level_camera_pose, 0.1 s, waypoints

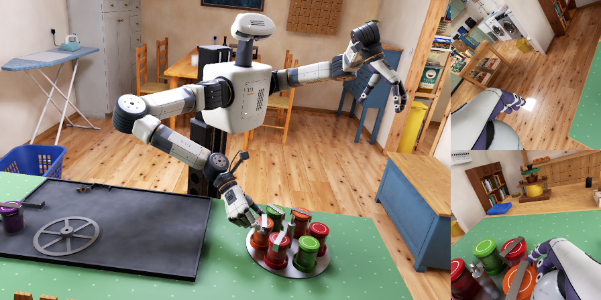R 162 603 817, 76 64 -7, -9 0 -100, 48, tips 16 3 125, 16 90 126, 6 44 66, -10 41 58, -22 41 52. L 522 270 1040, 0 100 0, -75 0 66, 96, tips 15 12 123, 21 -106 124, 4 -106 125, -13 -107 122, -28 -104 102. Base. Camera 684, 4 42 91, 100 -9 0
R541651454576564493491500400048t500500500i500500500m500500500r500500500l500500500 L630567510500600500425500566096t500500500i500500500m500500500r500500500l500500500 B500500500

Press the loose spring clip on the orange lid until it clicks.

R541650454569572494491500400049t499500500i500499500m500500506r500499503l501498504 L631567510
